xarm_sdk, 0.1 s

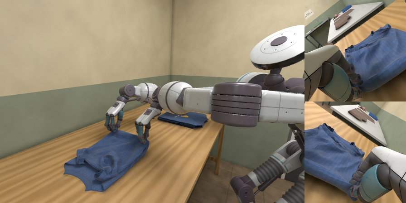R 956 -214 75, 7 8 -99, 68 73 10, 0, tips 21 47 153, 30 66 155, 6 63 153. L 801 -67 75, 8 8 -99, -69 -72 -11, 2, tips 21 -37 154, 34 -57 153, 5 -62 154. Base. Camera 851 633 454, -14 -96 -24, -99 14 0
right.set_servo_cartesian([956.0, -213.6, 74.8, 174.1, -0.1, 137.2])
right.set_gripper_position(0)
right.move_thumb(21.4, 46.9, 152.7)
right.move_index(29.5, 65.9, 155.0)
right.move_middle(5.9, 63.3, 153.1)
left.set_servo_cartesian([800.6, -67.0, 75.4, -173.7, -0.1, -43.8])
left.set_gripper_position(13)
left.move_thumb(21.4, -37.5, 154.2)
left.move_index(34.3, -57.4, 153.3)
left.move_middle(5.2, -61.9, 154.2)
base.move(0.0, 0.0, 0.0)

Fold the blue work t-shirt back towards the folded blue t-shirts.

right.set_servo_cartesian([957.9, -211.5, 95.8, 174.2, -0.1, 137.1])
right.move_thumb(24.2, 69.9, 143.7)
right.move_index(28.7, 49.3, 147.4)
right.move_middle(6.6, 58.1, 150.3)
left.set_servo_cartesian([802.4, -63.9, 95.4, -174.1, 0.3, -43.8])
left.set_gripper_position(1)
left.move_thumb(24.4, -67.4, 144.1)
left.move_index(28.9, -45.2, 147.7)
left.move_middle(6.7, -55.0, 150.6)
base.move(0.0, 0.1, 0.0)
